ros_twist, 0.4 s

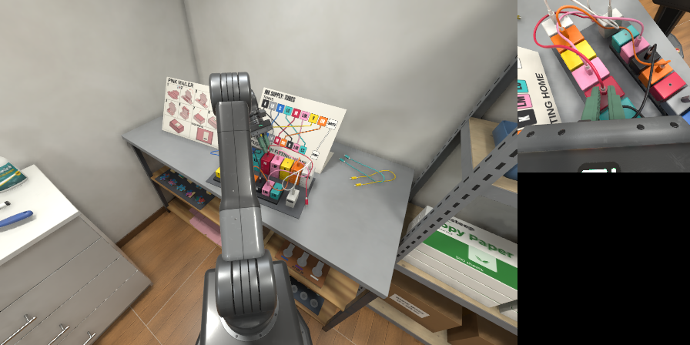R 607 -129 123, -58 -30 -76, -46 89 0, 11. Base. Head -7 44. Camera -86 -10 672, 71 -9 -70, -12 -99 0

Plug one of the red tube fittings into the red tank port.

twist: {linear: {x: -0.001, y: 0.001, z: -0.036}, angular: {x: 0.00, y: 0.00, z: 0.00}}
gripper: {position: 0.000}
cmd_vel: {linear: {x: 0.000, y: 0.000}, angular: {z: 0.000}}
head: {pan: 0.00, tilt: 0.00}
